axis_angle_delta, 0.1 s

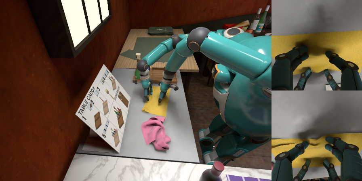R 518 -118 18, -17 2 -98, -16 -99 1, 44, tips 0 -31 145, 12 31 146, -12 29 147. L 433 -102 18, 16 -7 -98, 28 96 -3, 45, tips 0 32 146, 12 -30 146, -12 -29 147. Base. Camera 484 719 711, 11 -78 -61, -99 -11 -4

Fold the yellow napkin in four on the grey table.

right position: -0.1 -0.3 -0.3; rotation: 0.85 0.53 0.06 0.6; gripper: 3.6; thumb: 0.0 0.4 0.0; index: 0.0 -0.4 0.1; middle: 0.0 -0.5 0.0
left position: -0.1 -0.2 -0.3; rotation: 0.94 -0.31 0.11 0.3; gripper: 3.5; thumb: 0.0 -0.6 0.0; index: 0.0 0.4 0.1; middle: 0.0 0.5 0.0
base: 0.0 0.0 0.0
